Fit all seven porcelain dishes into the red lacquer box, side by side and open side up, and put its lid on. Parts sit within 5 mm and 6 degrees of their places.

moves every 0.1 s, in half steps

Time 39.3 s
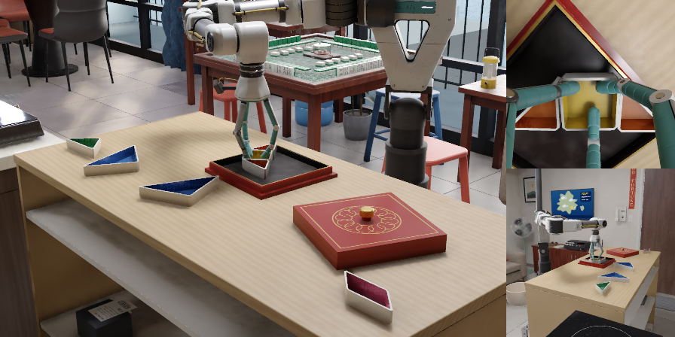C520 R502652689500600501560499580027t500479700i514506701m482515703e468579770

Ri502504498
Ri503503499
hold
Ri501501500
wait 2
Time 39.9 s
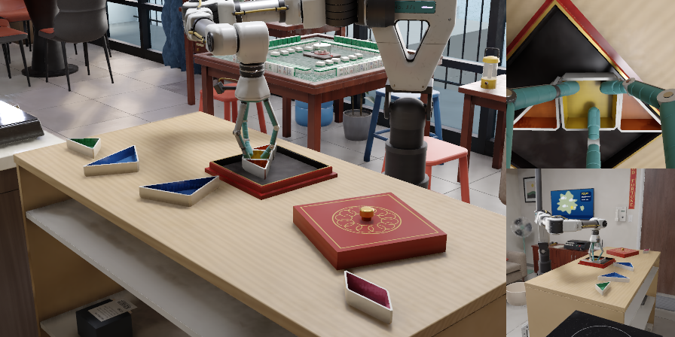C520 R502652689500600501560499580030t500478700i517510700m482515703e468579770

R484462502500502500500t500505500i497498500m504493497
R458432504500506500500
R410428506500512500500t500501500i499499500
R366448510501518502500t500504498i493496497m507495497
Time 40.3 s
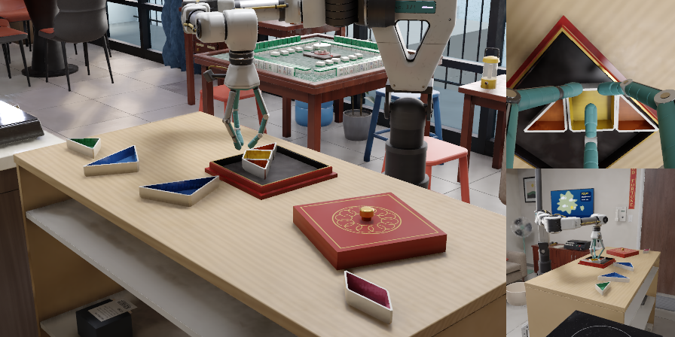C520 R494643690500600501563499577021t500482699i514508700m486508700e468577773

R334472510501524502500t500502500i499500500m500499500
R320486512501528502500
R316494513498530501500i503502501m497502501
R314496514499532503500
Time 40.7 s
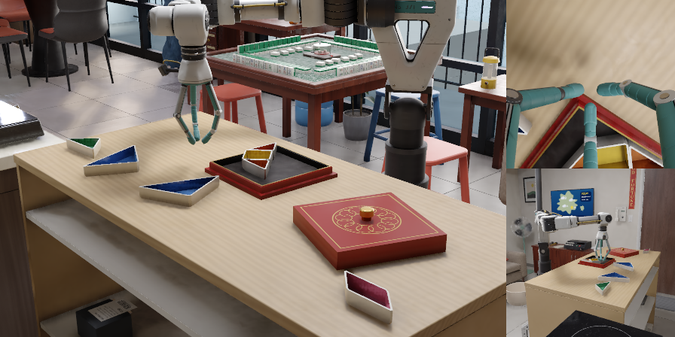C520 R464641691501600501574498567018t500484699i513508699m486508700e468575779

R314498514499532503500
R316498513499530503500
R320500512499528503500e500498457
R331506509499524503500
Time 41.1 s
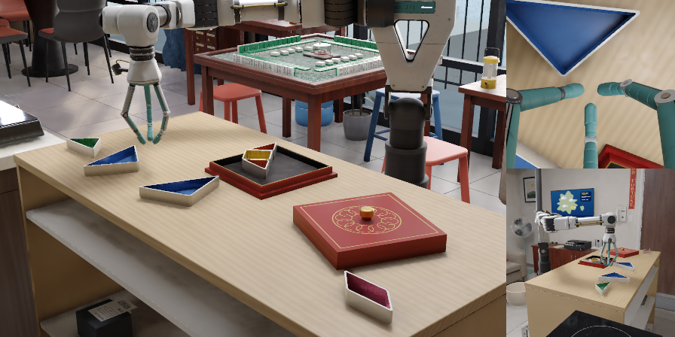C520 R434642693502600501585498553019t500484700i514508699m486508699e468575776

R362522510500518504500
R402536507500512504500
R446532504
hold
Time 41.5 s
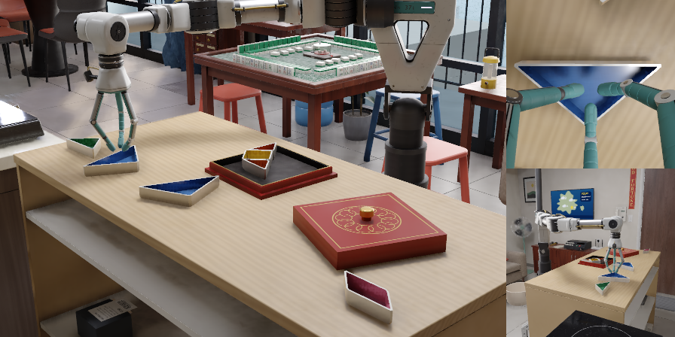C520 R418647694501600501588499547019t500484700i514508699m486508699e468576768

hold
hold
hold
hold
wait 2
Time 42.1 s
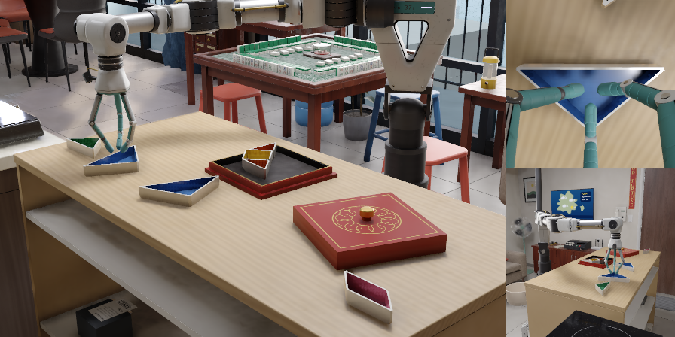C520 R417647693500600501588500547019t500484700i514508699m486508699e468576768

R504496500
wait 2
R504514500498500501500t500494500i505503500m495503500
R504530500t500489500i510506500m490506500
R505540502498502501500t500486500i513507500m487507500
